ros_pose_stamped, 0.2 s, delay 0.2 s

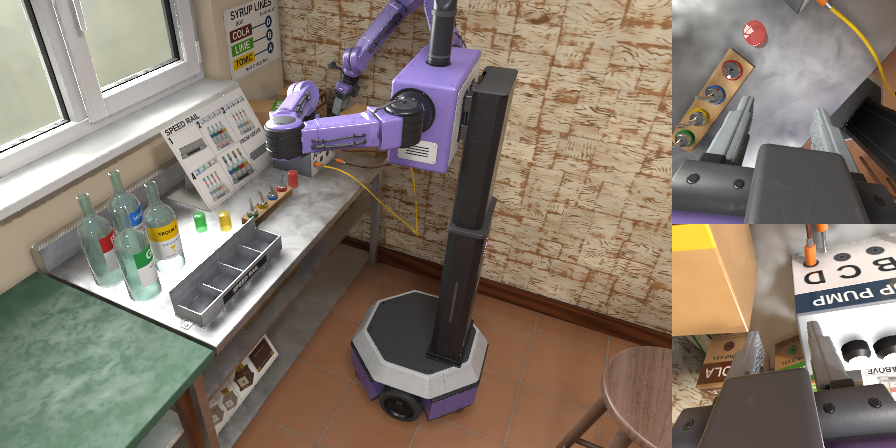R 460 -279 976, 33 -8 -94, 10 99 -6, 46. L 434 59 973, 11 -24 -97, -91 -42 0, 59. Base. Camera -244 1373 1737, 33 -74 -59, -92 -40 -1
right_pose: {position: {x: 0.4604, y: -0.2794, z: 0.9761}, orientation: {x: 0.043, y: 0.984, z: -0.036, w: 0.167}}
right_gripper: {position: 0.0459}
left_pose: {position: {x: 0.4345, y: 0.0585, z: 0.9729}, orientation: {x: 0.835, y: -0.534, z: 0.111, w: 0.070}}
left_gripper: {position: 0.0592}
base: {forward: 0.0000, left: 0.0000, turn_left: 0.000}

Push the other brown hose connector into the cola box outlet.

right_pose: {position: {x: 0.4235, y: -0.2058, z: 0.9126}, orientation: {x: 0.021, y: 0.962, z: -0.095, w: 0.253}}
right_gripper: {position: 0.0349}
left_pose: {position: {x: 0.4350, y: 0.0589, z: 0.9728}, orientation: {x: 0.835, y: -0.534, z: 0.112, w: 0.071}}
base: {forward: -0.0001, left: 0.0000, turn_left: 0.000}
